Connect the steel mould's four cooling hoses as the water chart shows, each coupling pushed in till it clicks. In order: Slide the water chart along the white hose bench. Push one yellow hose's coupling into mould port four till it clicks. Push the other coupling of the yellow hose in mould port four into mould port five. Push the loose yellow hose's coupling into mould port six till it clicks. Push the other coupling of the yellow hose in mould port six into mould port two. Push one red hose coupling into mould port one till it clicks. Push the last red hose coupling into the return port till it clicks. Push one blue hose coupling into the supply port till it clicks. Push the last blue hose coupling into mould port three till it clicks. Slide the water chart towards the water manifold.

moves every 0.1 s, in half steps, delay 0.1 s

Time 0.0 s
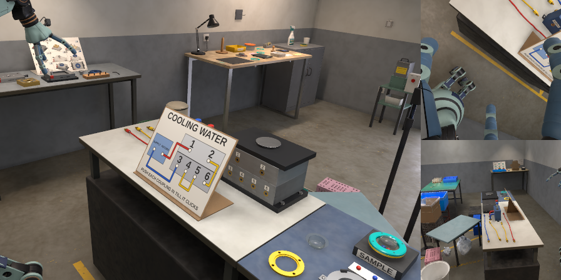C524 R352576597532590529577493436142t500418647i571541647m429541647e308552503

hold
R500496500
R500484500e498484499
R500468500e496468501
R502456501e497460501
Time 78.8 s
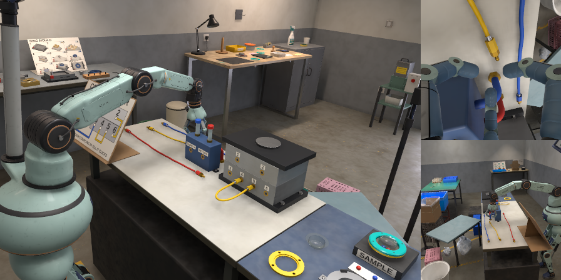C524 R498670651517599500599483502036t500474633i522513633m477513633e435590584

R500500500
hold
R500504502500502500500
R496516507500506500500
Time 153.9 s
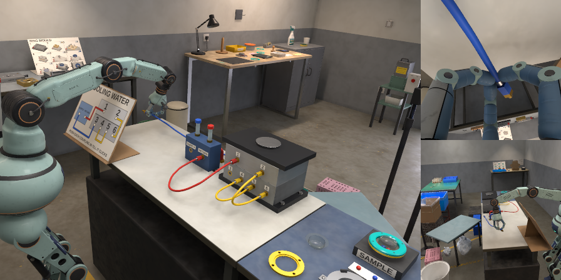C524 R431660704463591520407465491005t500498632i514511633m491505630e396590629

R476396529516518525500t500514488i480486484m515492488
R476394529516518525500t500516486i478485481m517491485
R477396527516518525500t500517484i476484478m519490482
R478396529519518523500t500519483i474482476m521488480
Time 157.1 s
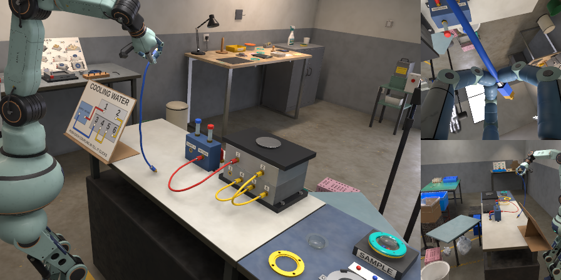C524 R453565580528574561478443579003t500499632i514510632m492505631e353524566

R517488440496514501500
R512490460498510501500
R505494479498506501500
hold
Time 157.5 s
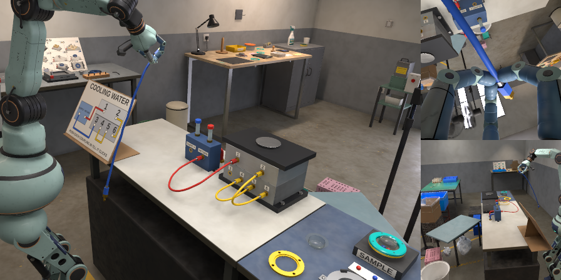C524 R456563571532575557485445582003t500499632i514510632m492505631e355525564

hold
hold
hold
hold
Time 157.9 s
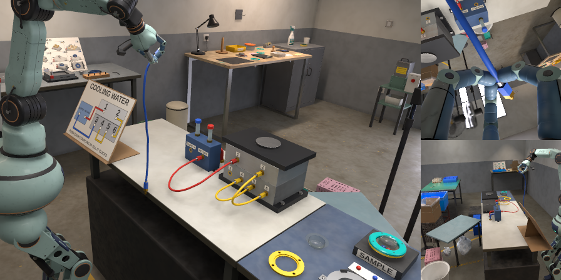C524 R456563571533576557485445582003t500499632i514510632m492505631e355525565

hold
hold
B499497500
B497491500
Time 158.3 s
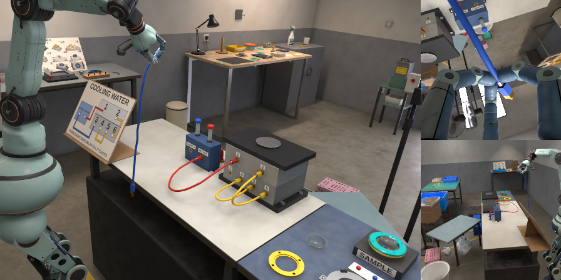C524 R456563571533576557485445582003t500499632i514510632m492505631e355525564

B494484500
B492478500
B490473500
B488470500
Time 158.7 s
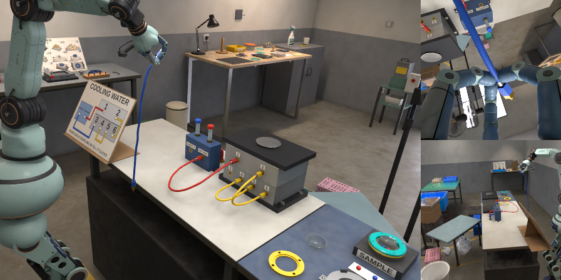C524 R460563562533576557485445582003t500499632i514510632m492505631e359525555

B488468500
R500500498 B488467500
B488468500
B489471500
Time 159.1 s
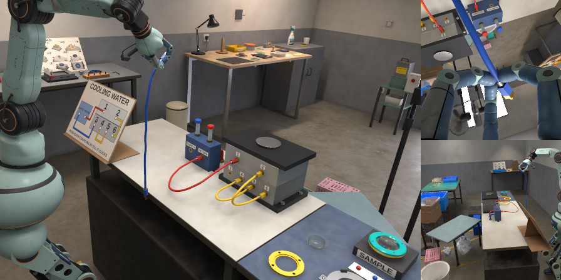C524 R466563547532576557485445582003t500499632i514510632m492505631e364525541

Rt500519482 B491475499
B493481499
B495487500
B497494501
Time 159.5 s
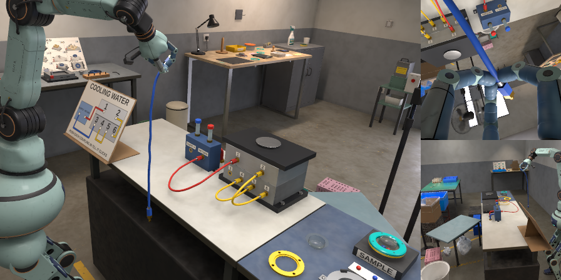C524 R469563538532576557485445582003t500499632i514510632m492505631e368525532

hold
hold
hold
hold
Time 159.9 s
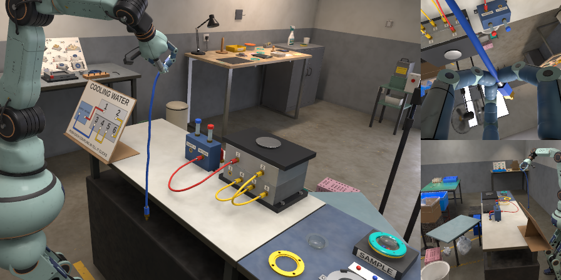C524 R469563538533576557485445582003t500499632i514510632m492505631e368525532

hold
hold
hold
hold
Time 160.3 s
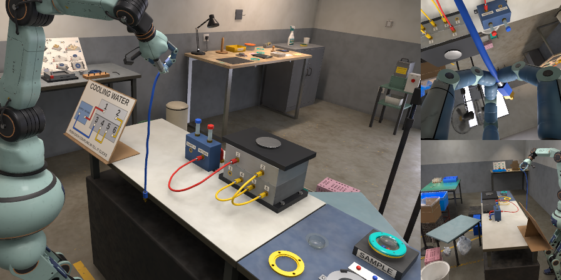C524 R469563538533576557485445582003t500499632i514510632m492505631e368525532

R499514510498498501500
R497530520498494501500
R496546532495490503500
R495560542493488504500
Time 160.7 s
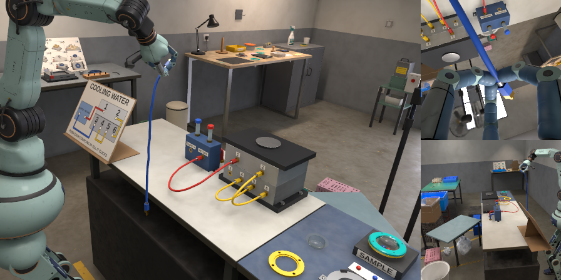C524 R469569542529577557482446582003t500499632i514510632m492505631e368525532

R494574554491486504500
R495584561489486503500
R494590564488484505500
R494590564488484505500
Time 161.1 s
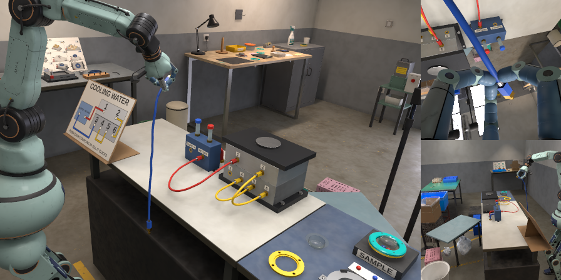C524 R467588555520582553474452584003t500499632i514510632m492505631e370525534

R494590564487484503500
R492588562487484503500
R492588564489484503500
R494590564489484503500
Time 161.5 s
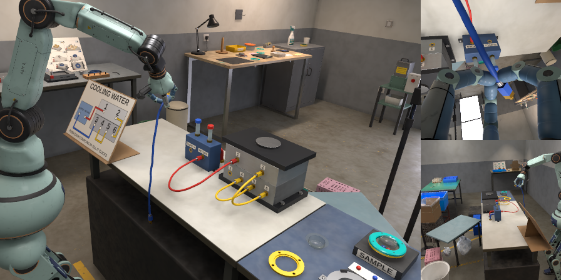C524 R466610571511588547464459584003t500499632i514510632m492505631e376527537

R496592563487488503500
R497592561487494501500
R500594556489502501500
R506596551489510501500
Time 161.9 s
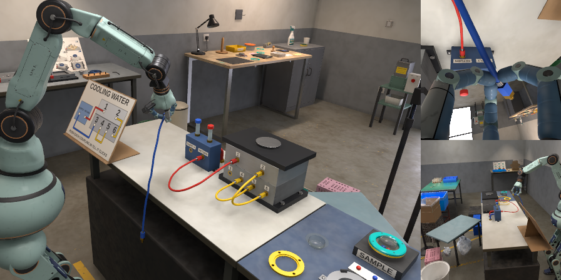C524 R466629582508591540462466586003t500499632i514510632m492505631e386531543

R511598546489520501500
R514598543489526501500
R515598539491532502500
R518598535491536502500
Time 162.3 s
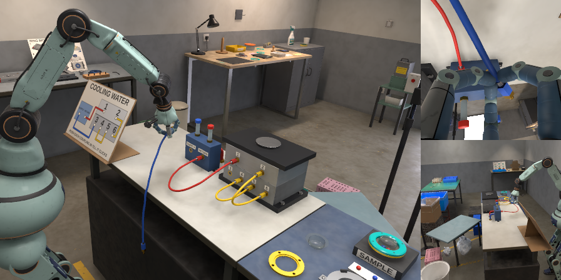C524 R469654592513595530482473595003t500499632i514510632m492505631e396539551

R518598534491538504500
R520594534493538504500
R519578530495534503500
R518558525496532501500
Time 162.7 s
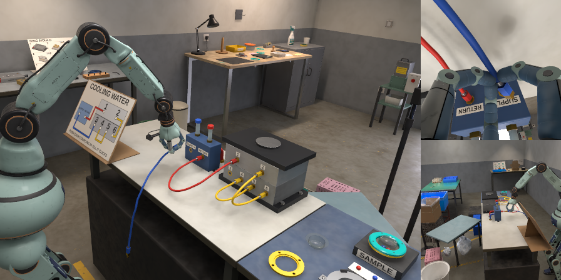C524 R474673599516597520509478597003t500499632i514510632m492505631e407550561

R517534521498526500500
R514516518500520500500
R508504508t500516486i477485481m518490483
Rt500514488i480487485m515491486
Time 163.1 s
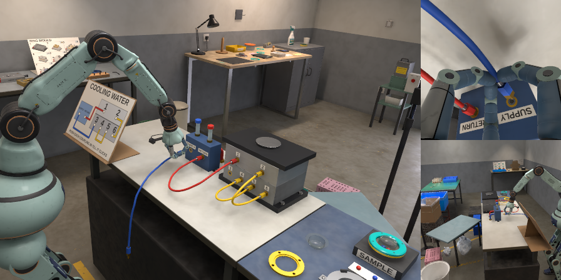C524 R476676602518597518521479595003t500499632i514510632m492505631e409555564

hold
hold
hold
hold
